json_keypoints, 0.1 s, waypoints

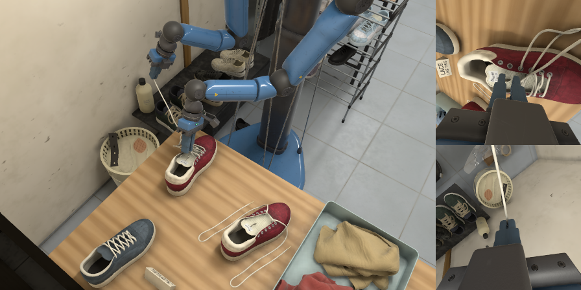R 357 -387 979, 26 -33 -91, 86 -36 37, 2. L 547 -88 926, 45 11 -89, -89 4 -45, 13. Base. Camera 1162 424 2039, -50 -31 -81, -55 84 2
{"right": {"points": [325.9, -347.8, 1088.1, 347.5, -383.2, 975.0, 366.7, -391.2, 983.3]}, "left": {"points": [493.7, -100.9, 1032.2, 532.8, -87.2, 918.4, 561.9, -88.4, 932.9]}, "base": [0.0, 0.0, 0.000]}

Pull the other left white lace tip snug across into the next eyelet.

{"right": {"points": [326.4, -348.3, 1088.8, 349.3, -383.9, 976.1, 366.5, -390.9, 983.5]}, "left": {"points": [501.4, -95.4, 1020.2, 541.1, -80.3, 906.8, 570.2, -81.3, 921.5]}, "base": [0.0, 0.1, 0.000]}
